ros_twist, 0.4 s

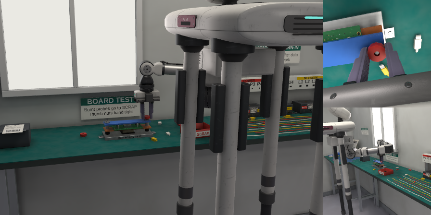R 640 155 85, 0 -1 -100, 5 -100 1, 27. Base. Camera -934 565 520, 93 -28 -23, -29 -96 1

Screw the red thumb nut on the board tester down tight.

twist: {linear: {x: 0.000, y: 0.000, z: 0.000}, angular: {x: 0.01, y: -0.02, z: -1.83}}
gripper: {position: 0.000}
cmd_vel: {linear: {x: 0.000, y: 0.000}, angular: {z: 0.000}}
